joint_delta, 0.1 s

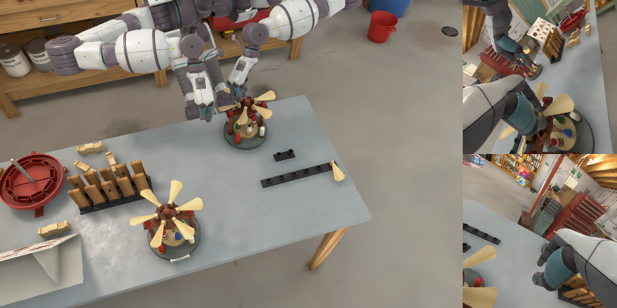R joints 151 57 -97 128 71 -90 85, 655 -204 272, 4 -1 -100, 96 -27 4, 7, tips 21 39 154, 23 78 155, 9 54 93. L joints 145 42 -97 132 74 -58 39, 578 -25 214, 17 7 -98, -55 84 -3, 2, tips 22 -42 153, 25 -74 155, 8 -56 79. Torso joints 323. Base. Camera 1475 -479 1299, -50 23 -83, 42 91 0

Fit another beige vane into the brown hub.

R499500499500499501500499t500500500i499500499m500500500 L527501509487530478513506t500505500i499495499m500501504 T501 B500500500
